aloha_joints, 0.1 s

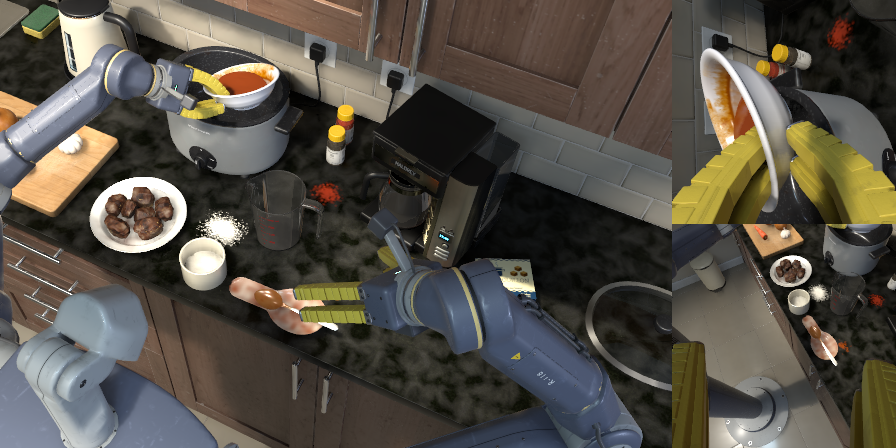R joints 93 48 -17 129 -93 118 2, 320 -194 522, 24 71 -66, 87 -46 -18, 110. L joints 64 49 -44 94 -125 75 -88, 756 290 251, 63 -49 -60, -70 -2 -72, 4. Camera -181 -391 1365, 55 24 -80, 45 -89 5
[1.124, 0.847, -0.764, 1.632, -2.176, 1.306, -1.541, 0.04, 1.615, 0.844, -0.299, 2.256, -1.628, 2.062, 0.031, 1.00]

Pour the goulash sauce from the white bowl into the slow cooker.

[1.110, 0.841, -0.735, 1.610, -2.130, 1.299, -1.529, 0.00, 1.614, 0.845, -0.298, 2.256, -1.628, 2.062, 0.030, 1.00]
